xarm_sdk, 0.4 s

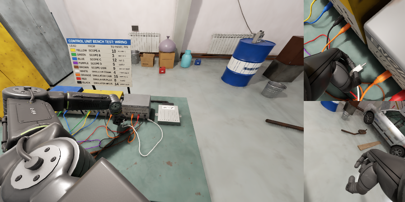R 378 -489 188, 3 5 -100, 86 -50 0, 14, tips 14 21 90, 14 58 91, 6 37 62, -8 34 55, -18 33 50. L 373 443 33, 36 -46 -82, 41 -70 58, 1, tips 15 -30 90, 16 -47 91, 5 -38 52, -9 -36 47, -18 -35 43. Base. Head 35 42. Camera 120 48 610, 61 43 -67, 57 -82 0
right.set_servo_cartesian([377.9, -488.6, 187.5, -179.9, -3.2, 59.8])
right.set_gripper_position(143)
right.move_thumb(13.8, 21.2, 90.3)
right.move_index(14.4, 57.8, 91.4)
right.move_middle(5.6, 36.9, 61.9)
right.move_ring(-8.2, 34.3, 55.2)
right.move_little(-18.1, 32.8, 49.6)
left.set_servo_cartesian([373.0, 443.4, 32.9, 144.8, -3.5, 33.0])
left.set_gripper_position(5)
left.move_thumb(14.8, -29.6, 89.5)
left.move_index(15.8, -47.1, 91.4)
left.move_middle(5.2, -38.3, 52.3)
left.move_ring(-8.8, -35.9, 47.2)
left.move_little(-18.4, -35.4, 42.9)
base.move(0.0, 0.0, 0.0)
head.move(35.0, 42.0)

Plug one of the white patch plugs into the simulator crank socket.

right.set_gripper_position(149)
right.move_thumb(14.5, 20.7, 90.1)
right.move_middle(5.6, 36.9, 62.0)
right.move_ring(-8.1, 34.3, 54.7)
right.move_little(-18.0, 32.8, 49.6)
left.set_servo_cartesian([395.0, 455.6, 32.5, 144.9, -3.8, 33.2])
left.set_gripper_position(0)
left.move_thumb(18.3, -49.7, 76.9)
left.move_index(20.5, -26.2, 73.4)
left.move_middle(5.2, -38.3, 52.2)
left.move_ring(-9.0, -36.2, 47.1)
left.move_little(-18.1, -35.4, 42.9)
head.move(34.9, 42.0)
